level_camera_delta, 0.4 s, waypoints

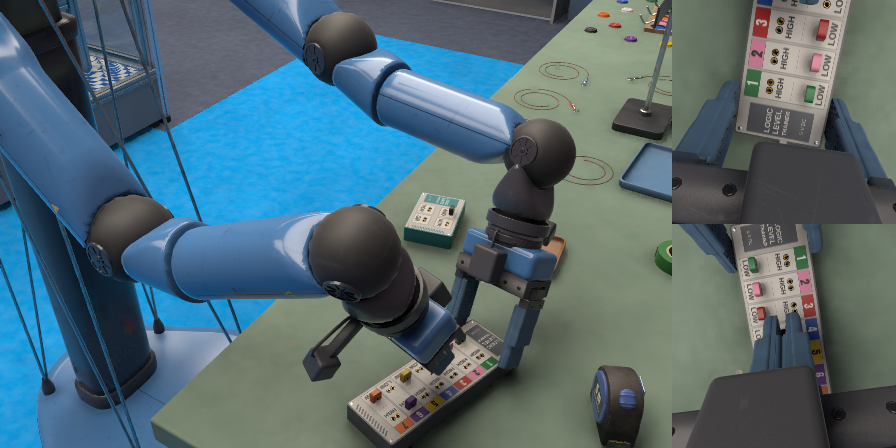R 98 529 506, 39 87 31, 63 0 -77, 5. L 160 564 563, -25 89 -37, -63 14 76, 71. Camera 592, -1 58 82, 100 1 0

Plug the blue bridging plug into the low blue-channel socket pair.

R490509514500500500495 L499515501500500500490
